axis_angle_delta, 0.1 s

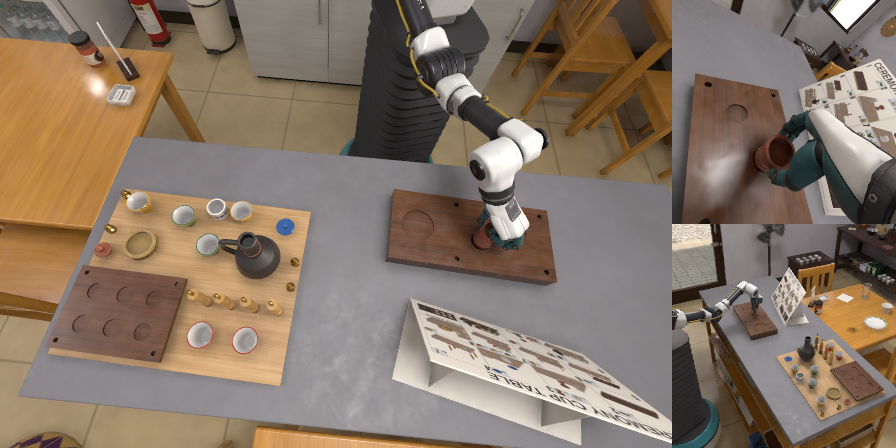R 715 -102 111, 0 0 -100, 86 51 0, 48, tips 14 14 124, 24 78 125, 6 76 125, -10 43 56, -22 41 51. Base. Camera 896 -554 791, -39 12 -91, 24 97 3

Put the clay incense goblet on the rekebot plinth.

position: 0.1 -0.1 -1.1; gripper: 3.3; thumb: 0.1 1.8 -0.3; index: -0.1 -1.0 -0.2; middle: 0.0 -0.7 -0.2; ring: 0.0 -0.1 0.0; little: 0.0 0.0 0.0
base: 0.0 0.0 0.0
